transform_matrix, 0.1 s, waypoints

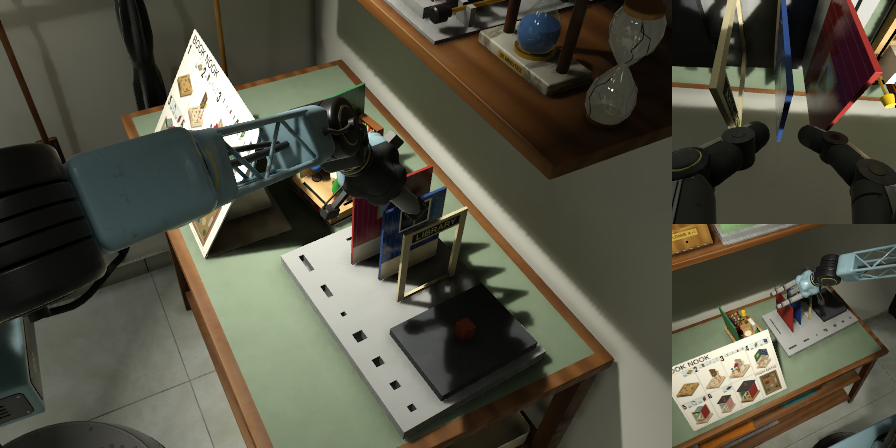R 799 -19 235, 61 17 -78, -18 98 8, 26, tips 0 -26 176, 30 124 157, 0 24 178, -30 123 159. Base. Camera 374 -699 973, 28 64 -71, 92 -40 0
matrix: -0.775 -0.182 0.605 0.799 -0.094 0.980 0.175 -0.019 -0.625 0.078 -0.777 0.235; gripper: 0.026; thumb: 0.000 -0.026 0.176; index: 0.030 0.124 0.157; middle: 0.000 0.024 0.178; ring: -0.030 0.123 0.159
base: 0.000 0.000 0.000

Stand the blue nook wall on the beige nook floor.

matrix: -0.779 -0.185 0.599 0.810 -0.097 0.980 0.175 -0.018 -0.619 0.078 -0.781 0.218; gripper: 0.019; thumb: 0.000 -0.022 0.176; middle: 0.000 0.020 0.178; ring: -0.030 0.125 0.157
